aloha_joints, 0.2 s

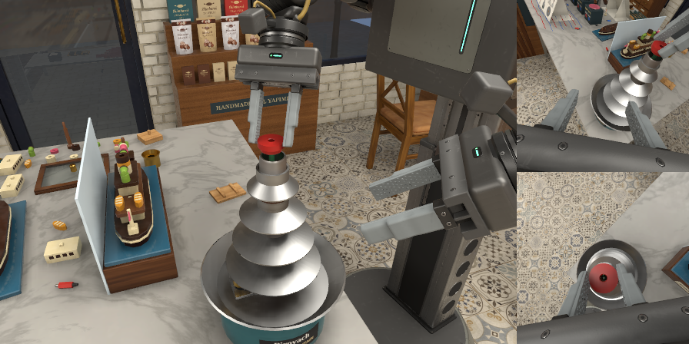R joints 113 -5 -103 79 -58 6 -44, 590 124 380, 34 34 -88, 70 -72 -1, 38. L joints 107 72 -106 114 -33 10 -91, 569 313 368, 53 -62 -58, -76 -65 0, 68. Torso joints 822. Base. Camera 833 530 615, -41 -75 -53, -87 49 -2
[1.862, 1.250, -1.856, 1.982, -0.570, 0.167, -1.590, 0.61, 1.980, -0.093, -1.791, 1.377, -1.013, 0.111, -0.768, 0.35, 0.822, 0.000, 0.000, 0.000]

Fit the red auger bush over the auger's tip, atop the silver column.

[1.862, 1.250, -1.856, 1.983, -0.570, 0.167, -1.589, 0.61, 1.969, -0.095, -1.795, 1.380, -1.008, 0.099, -0.766, 0.31, 0.822, 0.000, 0.000, 0.000]
